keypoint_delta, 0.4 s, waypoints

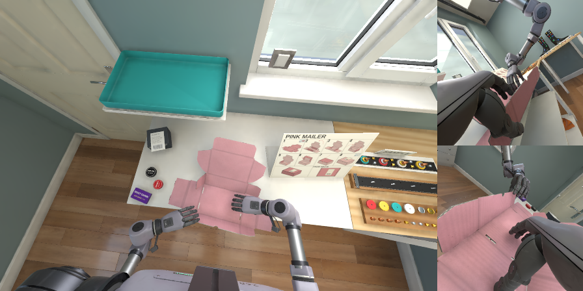R 133 842 -19, -12 99 3, -99 -12 11, 96, tips 11 -9 123, 26 105 124, 5 106 125, -16 106 122, -40 102 103. L -131 809 -69, 59 79 17, -76 62 -22, 59, tips 15 -10 124, 24 -84 125, 5 -84 125, -14 -85 122, -36 -85 109. Base. Head 7 69. Camera 1644, 0 93 36, 100 0 0

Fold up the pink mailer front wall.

R501501499498501500498500500t505501500i500500500m500500500r500500500l500501500 L503515494498500502497500505t500500500i500499500m500500500r500500500l500500500 B500500500
